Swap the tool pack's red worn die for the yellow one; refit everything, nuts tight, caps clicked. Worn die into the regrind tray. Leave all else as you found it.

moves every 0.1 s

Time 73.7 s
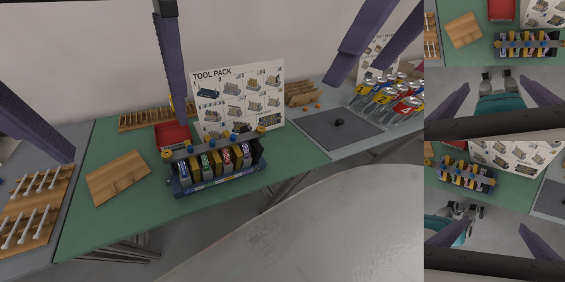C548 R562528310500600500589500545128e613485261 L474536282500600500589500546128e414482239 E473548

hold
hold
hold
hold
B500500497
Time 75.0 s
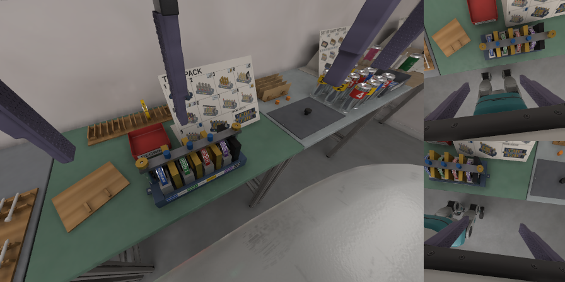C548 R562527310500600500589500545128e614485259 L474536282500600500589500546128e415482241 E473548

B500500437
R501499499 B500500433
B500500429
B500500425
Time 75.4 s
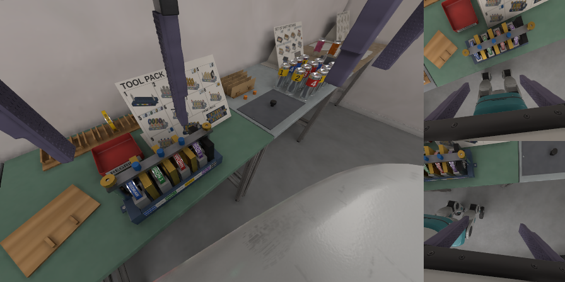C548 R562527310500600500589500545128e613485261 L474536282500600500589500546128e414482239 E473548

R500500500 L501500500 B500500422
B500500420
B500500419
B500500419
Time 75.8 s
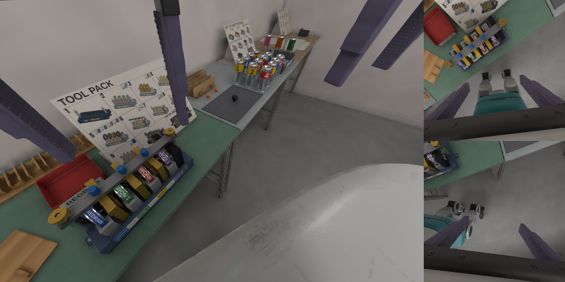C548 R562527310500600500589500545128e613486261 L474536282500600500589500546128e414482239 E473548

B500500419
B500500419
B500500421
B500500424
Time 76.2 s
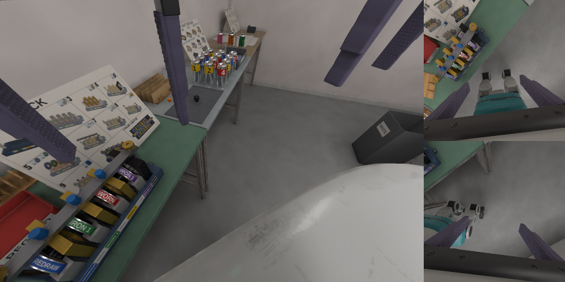C548 R562527310500600500589500545128e613486261 L474536282500600500589500546128e414482239 E473548

B500500427
B500500431
B500500435
B500500440
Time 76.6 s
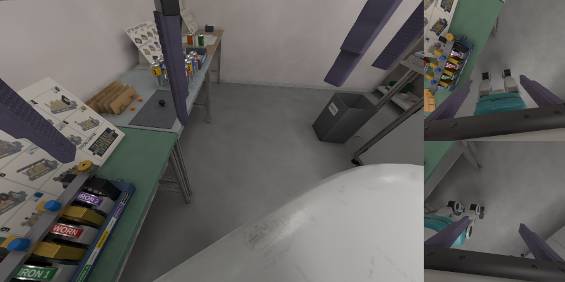C548 R562527310500600500589500545128e613486261 L474536282500600500589500546128e414482239 E473548

B500500446
R499500500 B500500452
L499500500 B500500458
B500500465
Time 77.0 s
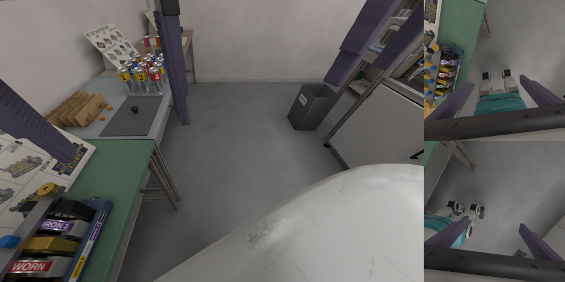C548 R562527310500600500589500545128e613485261 L474536282500600500589500546128e414482239 E473548

B500500473
B500500480
B500500488
R499500501 L499500500 B501500495
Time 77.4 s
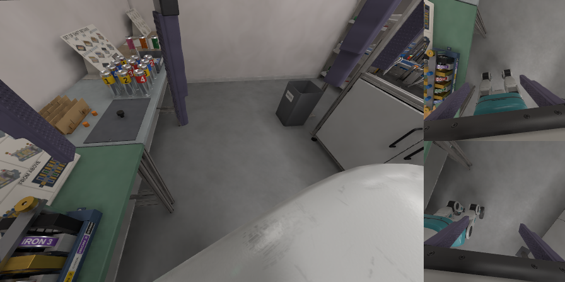C548 R562527310500600500589500545128e613485261 L474536282500600500589500546128e414482239 E473548

B509500499
B523500500
B538500500
B549500500
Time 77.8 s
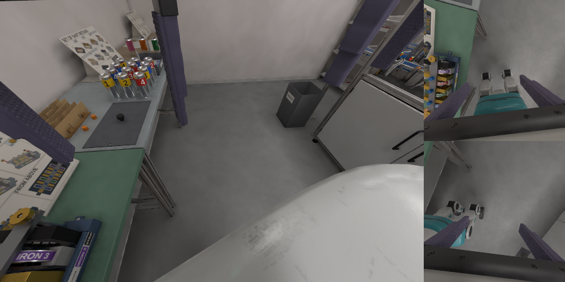C548 R562527310500600500589500545128e613485262 L474535282500600501589500546128e414482239 E473548

B553500500
L500500500 B551500500
B543500500
B530500500
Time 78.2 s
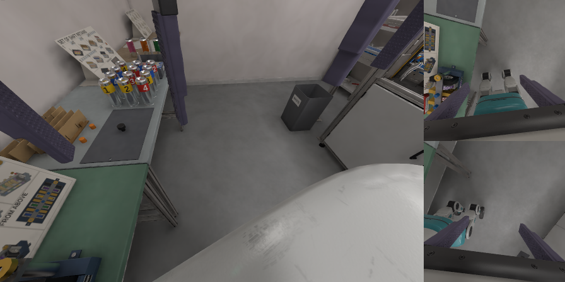C548 R562527310500600500589500545128e613485261 L474536282500600500589500546128e414482238 E473548

B513500500
B501500503
B497500511
B499500521
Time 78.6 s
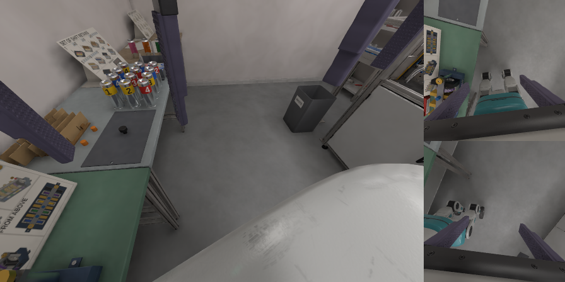C548 R562527310500600500589500545128e613485262 L474535282500600500589500546128e414482239 E473548

B500500530
B501500538
B501500546
R499500499 L499499499 B501500554
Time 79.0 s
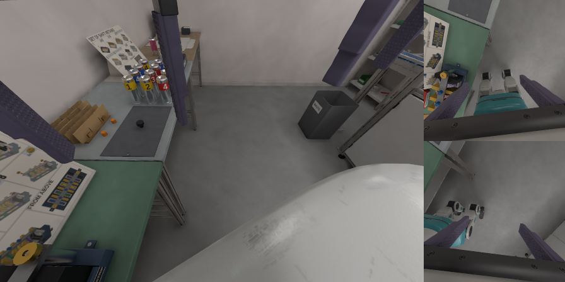C548 R562527310500600500589500545128e612485263 L474536282500600500589500546128e413482237 E473548

B500500560
R499500501 B500500566
B500500571
B500500575
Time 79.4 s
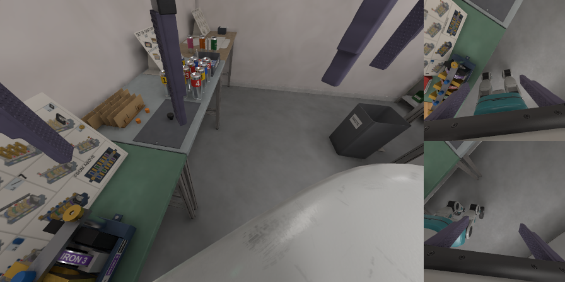C548 R562527310500600500589500545128e611485264 L474535282500600500589500546128e413482236 E473548

B500500577
B500500578
B500500579
B500500579
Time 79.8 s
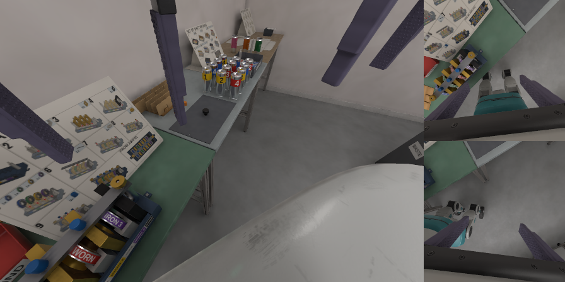C548 R562527310500600500589500545128e611485265 L474535282500600500589500546128e413482235 E473548

B500500578
B500500575
B500500571
B500500566
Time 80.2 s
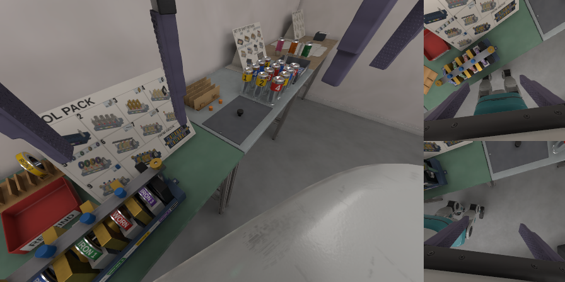C548 R562527310500600500589500545128e613485261 L474535282500600500589500546128e414482238 E473548

B500500560
B500500554
B500500547
B500500538
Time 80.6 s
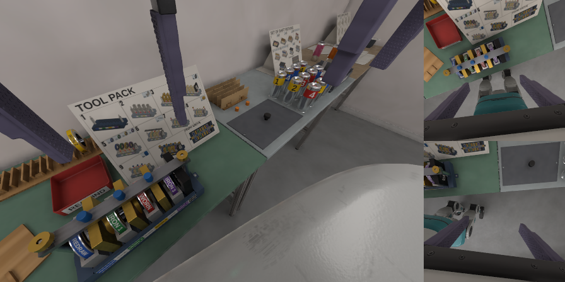C548 R562527310500600500589500545128e613485261 L474535282500600500589500546128e414482238 E473548

R501500499 B500500530
L501500500 B500500521
B500500512
hold
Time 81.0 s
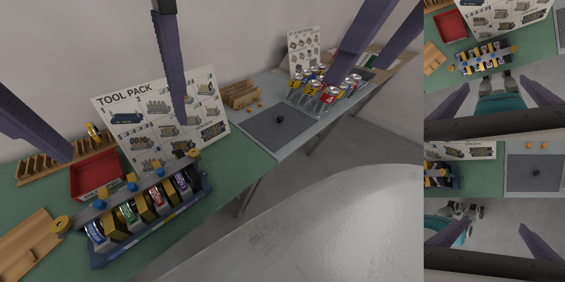C548 R562527310500600500589500545128e613485261 L474535282500600500589500546128e414482238 E473548

hold
hold
L501500500
L503502498499498498500
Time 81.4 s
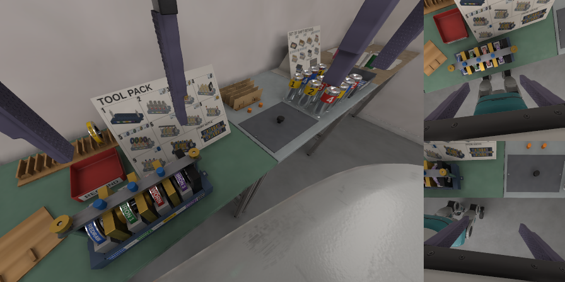C548 R562527310500600500589500545128e613485261 L474535282500600500589500546128e414482238 E473548

L507504496498496495500
L510506494496494492500e493503498
L514507492494492489500e492503497
L519507489492490487500e490505498
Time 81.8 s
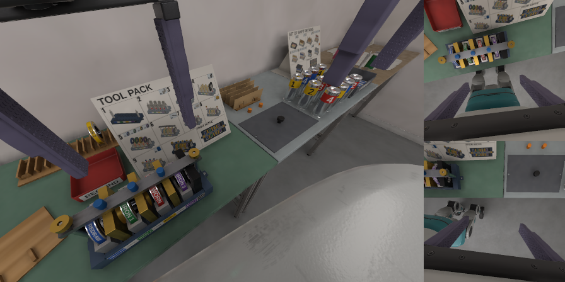C548 R562527310500600500589500545128e613485261 L479538279512599495584493554128e411483238 E473548

L524505488491487484500e488507498
L528502487488483482500e486509497
L531498487485481480500e485510497
L534492489483478477500e483512496
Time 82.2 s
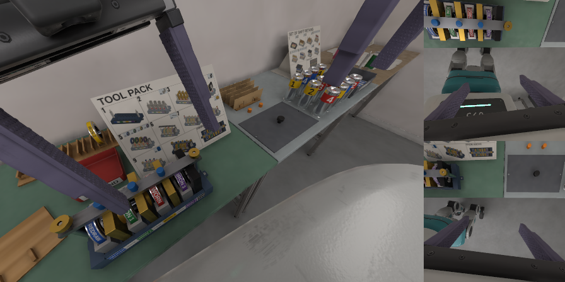C548 R562527310500600500589500545128e613485261 L491539274540590484565484574128e406486237 E473548

L535485492480476475500e481513495
L535476497477474474500e481514494
L534467504474472473500e482515494
L529458513471471472500e481516493
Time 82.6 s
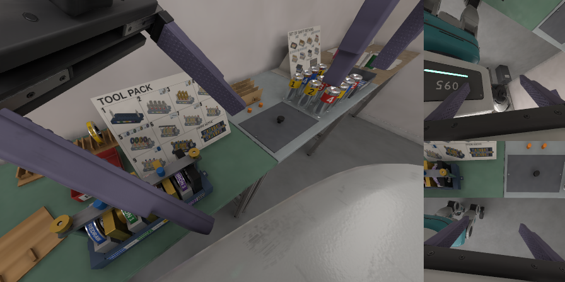C548 R562527310500600500589500545128e613485261 L506529272577561482525497597128e398492234 E473548

L522452523469470471500e481517493
L512448533468469470500e481517492
L501448542466469470500e482518491
L488452550465469470500e483518491
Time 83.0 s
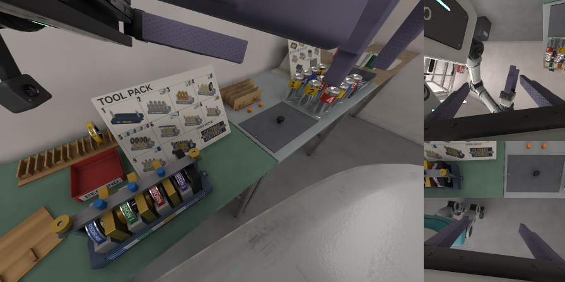C548 R562527310500600500589500545128e613485261 L512507286598517505488543589128e391499231 E473548

L476460555463469470500e483519490
L464473558461470471500e484519490
L455489557460471473500e486518490
L450506553459472475500
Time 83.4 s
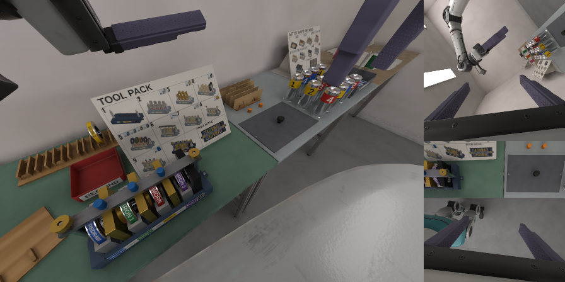C548 R562527310500600500589500545128e613485261 L497495311587492548486591540128e384506226 E473548

L447525546458473477500
L447540536458474480500e490515490
L450553524458476483500e492512490
L454563511458477487500e494507490
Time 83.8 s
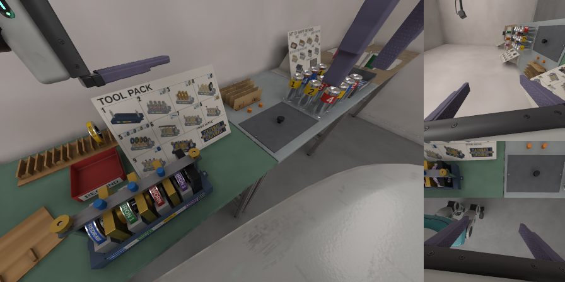C548 R562527310500600500589500545128e613485261 L475511327561511579514596476128e380512222 E473548

L458567498459478491500e496503491
L462567486461480495500
L465564476463482499500
L468558468466483502500
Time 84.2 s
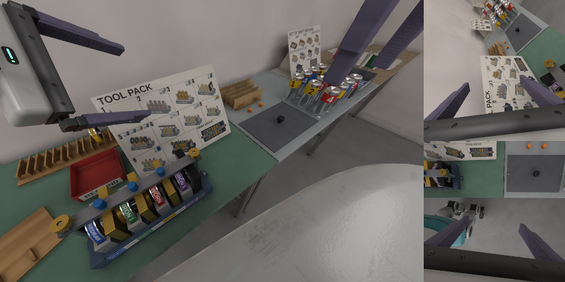C548 R562527310500600500589500545128e613485261 L457540322539553575537565434128e379512218 E473548

L470551461468484504500
L471542457470486505500
L473534455472488506500e504488497
L475527454474490507500e505486497
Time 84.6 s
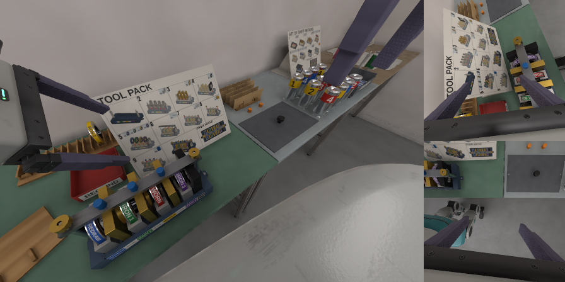C548 R562527310500600500589500545128e613485261 L445560303521584549551534421128e379509215 E473548

L478520455476491507500e505487498
L480513458478492507500e504490499
L482508461481494507500e504491499
L484505465484495506500e504492499
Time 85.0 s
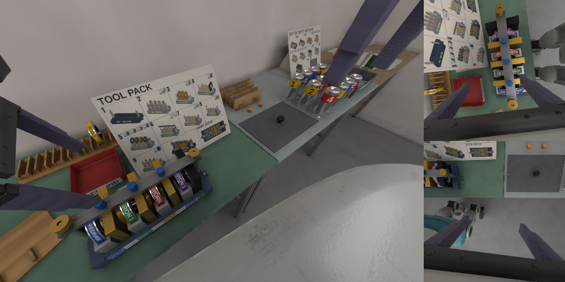C548 R562527310500600500589500545128e613485261 L436567284508597521558512420128e380505213 E473548

L487502470486496505500e503492499
L490500475488497504500
L492499480491497504500
L495499487494498503500
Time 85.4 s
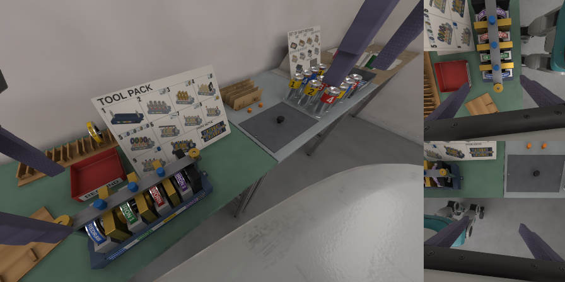C548 R562527310500600500589500545128e613485261 L431568272501600504562502422128e381503212 E473548

L497499492496499501500
hold
hold
hold
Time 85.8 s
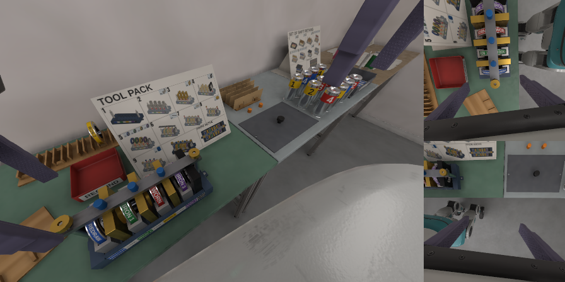C548 R562527310500600500589500545128e613485261 L430567270500600500563500422128e381503212 E473548

R492504502e499501508
R482509504e497500516
R470516506e491497523
R460521508e485494528
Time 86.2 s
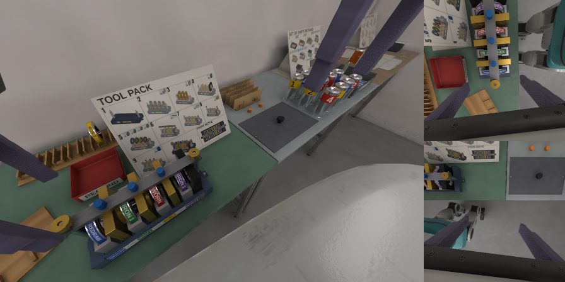C548 R554531312500600500589500545128e611484267 L430567270500600500563500422128e381503213 E473548

R455523509e480493532
R454524509e477493534
R454524509e476497536
R456523509e475501537
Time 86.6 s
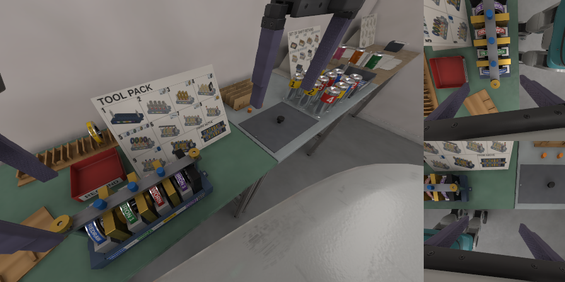C548 R534542316501600500589499545128e600481282 L430567270500600500563500422128e381503213 E473548

R466517507e481504531
R478511505e488505521
R489505503e495504510
hold
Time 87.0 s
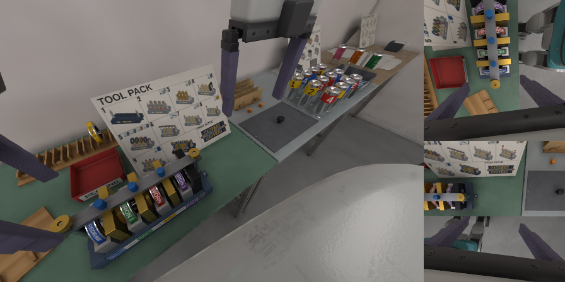C548 R524547318501600500589500545128e594482292 L430567270500600500563500422128e381503213 E473548

R499500500
hold
hold
hold
R498500500500502501500
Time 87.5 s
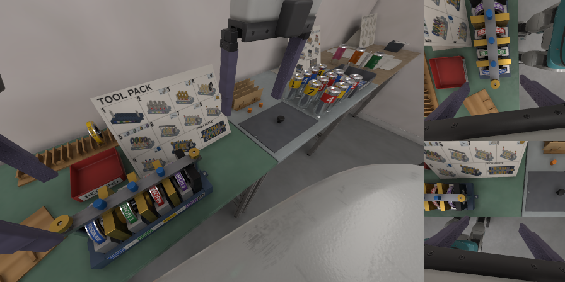C548 R523547318500600500589500545128e594482292 L430567270500600500563500422128e381503213 E473548

R496500500500505502500
R493501499500508504500
R490501499500510505500
R488500499499512506500
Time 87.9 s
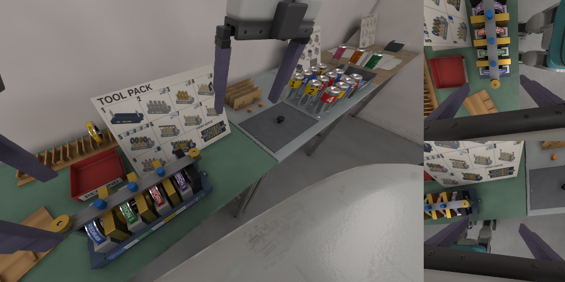C548 R520547318494600500594506533128e594482291 L430567270500600500563500422128e381503213 E473548

R486500499498515507500
R484500500498518508500
R482499500498520510500
R480497499497522511500e505503499
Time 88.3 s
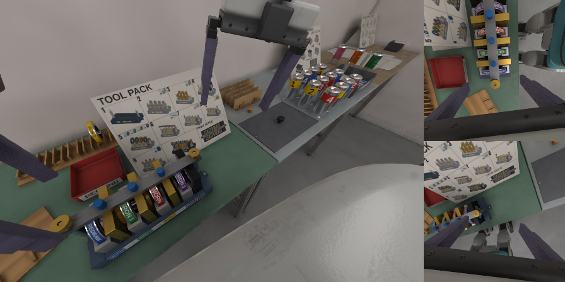C548 R512547317480598501598520504128e595482290 L430567270500600500563500422128e381503213 E473548

R479496499495524511500
R477495500493526513500
R475493500491527514500
R475491501490529514500e505503498
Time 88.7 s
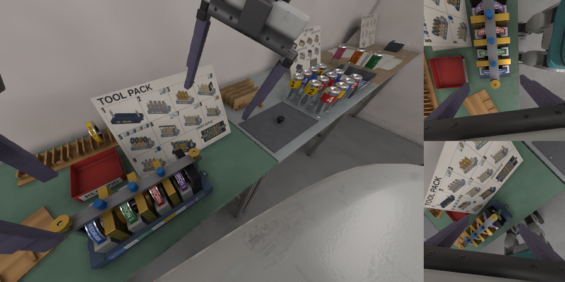C548 R502544317462593501586535463128e597482289 L430567270500600500563500422128e381503213 E473548

R474490502488530515500e506503498
R474487502486530517500e507502497
R475484503484531517500e507502496
R475482503481532517500e506503496
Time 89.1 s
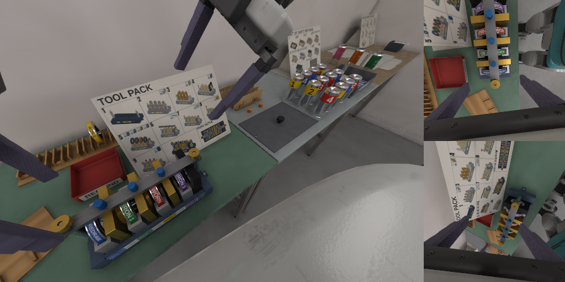C548 R492539318444583504553540425128e599483288 L430567270500600500563500422128e381503213 E473548

R476481504479531518500e506503496
R478478506477530519500e507502496
R480476507476530520500e507503496
R481475508474529520500e507503496
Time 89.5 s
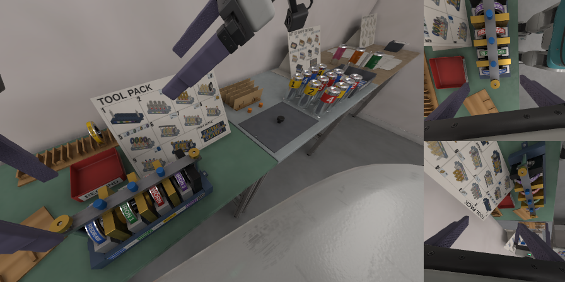C548 R481528321424564510496511401128e601484286 L430567270500600500563500422128e381503213 E473548

R484473509472527521500e506503496
R487472511472526522500e506503496
R489472511471524522500e506503497
R492472512470522522500e505503497
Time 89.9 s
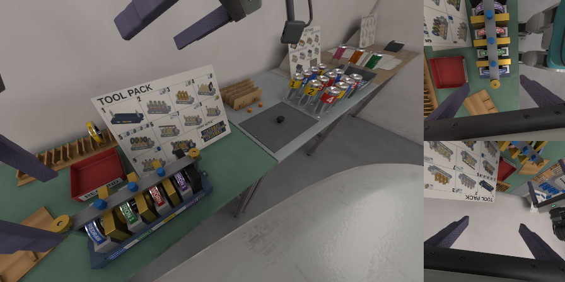C548 R475516326411542519464461415128e604485284 L430567270500600500563500422128e381503213 E473548

R494472513471520522500e505503497
R497472513471518522500e505503497
R500473513471516522500e505502497
R502474513472514522500e505502497
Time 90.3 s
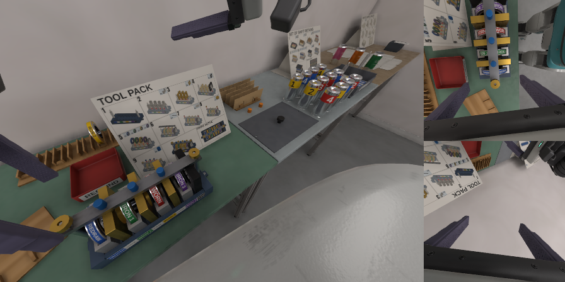C548 R474504332407522529466418453128e606486283 L430567270500600500563500422128e381503213 E473548

R504476513474513522500e504502497
R505478513476511521500
R506479512477509520500
R507481512478508519500
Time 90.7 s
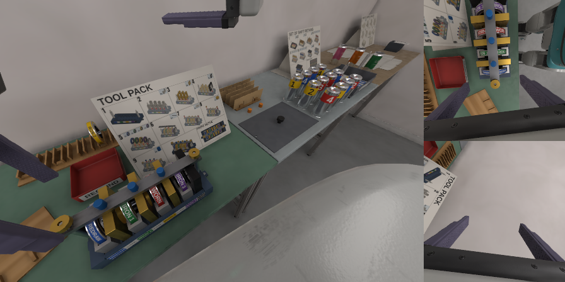C548 R477494337408505539491401491128e607487282 L430567270500600500563500422128e381503213 E473548

R508483511481506518500
R509485510483505516500e503502497
R508487509485504514500e501498495
R507488507487504513500
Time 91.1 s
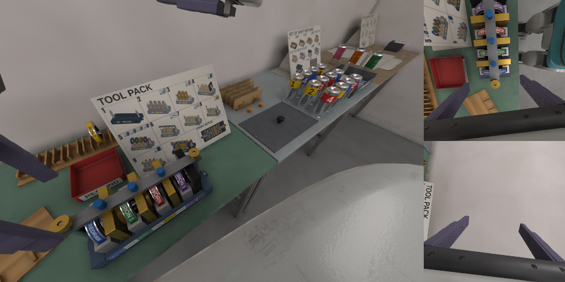C548 R480488342411493546516403516128e609488281 L430567270500600500563500422128e381503213 E473548

R506491506489503511500
R505493505492502509500
R504495504494502507500e500500498
R503497502496501504500e499498497
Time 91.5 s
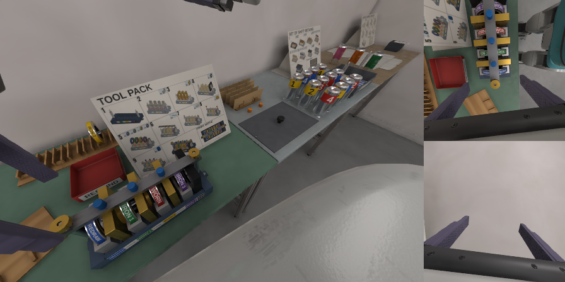C548 R482485344414488550529408527128e609488280 L430567270500600500563500422128e381503212 E473548

R501498501
hold
hold
hold
E499500
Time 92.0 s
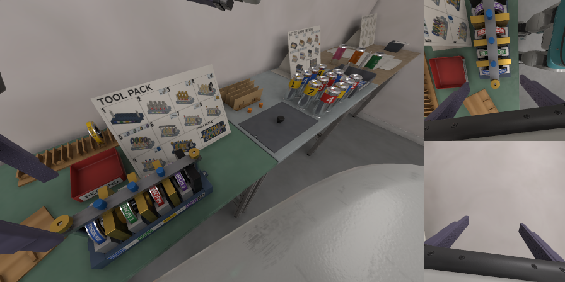C548 R482485344414488550529408528128e609488280 L430567270500600500563500422128e381503213 E473548

E486492
E459476
E425457
E398442
